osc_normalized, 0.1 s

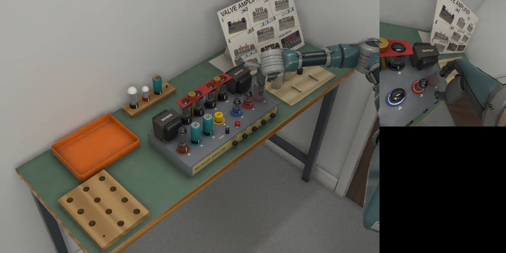R 482 -453 141, 3 -4 -100, 23 -97 4, 48, tips 15 15 124, 23 78 125, 6 77 124, -10 40 66, -21 39 59. Base. Camera 267 808 1175, 26 -66 -70, -93 -36 0

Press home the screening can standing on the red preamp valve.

[0.001, -0.001, 0.030, 0.000, 0.000, 0.000, -0.19, 0.000, 0.000, 0.000, 0.000, 0.013, 0.000, 0.000, 0.013, 0.000, 0.000, 0.000, 0.000, 0.000, 0.000, 0.000, 0.000, 0.000, 0.000]
